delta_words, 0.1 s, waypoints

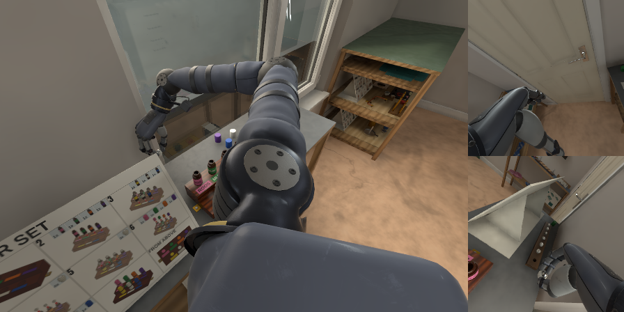R -250 469 476, 0 100 0, -70 0 -72, 11, tips 15 33 124, 24 59 125, 6 59 125, -10 41 58, -21 40 53. L -452 149 -305, 0 100 0, 97 0 -22, 96, tips 15 12 123, 21 -106 124, 4 -106 125, -13 -107 122, -28 -104 102. Base. Head -77 46. Camera 624, 0 72 69, 100 0 0

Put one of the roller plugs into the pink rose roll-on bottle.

R right 50 up 10 away 10 ccw 1 close 11t502520493i498492498m500491496r500500499l500500499 L right 0 E500500
